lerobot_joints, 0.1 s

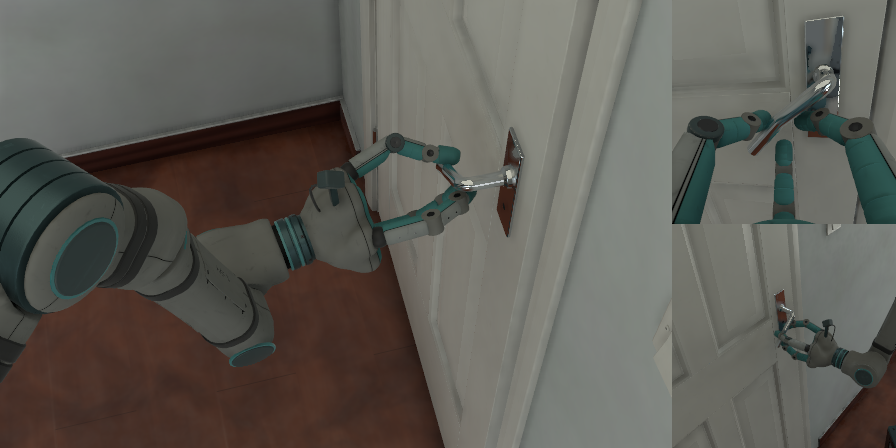R joints 4 19 39 105 -145 81 -65, 675 -151 965, 78 -62 9, -47 -67 -57, 31, tips 0 -27 180, 21 12 178, -21 12 178. Camera 23 -437 1918, 46 32 -83, 52 -85 -4
{"j1.pos": 4.2, "j2.pos": 18.5, "j3.pos": 39.2, "j4.pos": 104.9, "j5.pos": -145.2, "j6.pos": 80.8, "j7.pos": -64.8, "grip.pos": 17, "thumb_x.pos": 0.0, "thumb_y.pos": -27.2, "thumb_z.pos": 179.6, "index_x.pos": 21.0, "index_y.pos": 12.0, "index_z.pos": 178.4, "middle_x.pos": -21.4, "middle_y.pos": 12.2, "middle_z.pos": 178.4}

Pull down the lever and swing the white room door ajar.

{"j1.pos": 0.2, "j2.pos": 16.6, "j3.pos": 39.8, "j4.pos": 107.8, "j5.pos": -139.7, "j6.pos": 81.6, "j7.pos": -65.4, "grip.pos": 9, "thumb_x.pos": 0.0, "thumb_y.pos": -13.9, "thumb_z.pos": 173.7, "index_x.pos": 21.4, "index_y.pos": 12.1, "index_z.pos": 178.6, "middle_x.pos": -21.7, "middle_y.pos": 12.5, "middle_z.pos": 178.6}
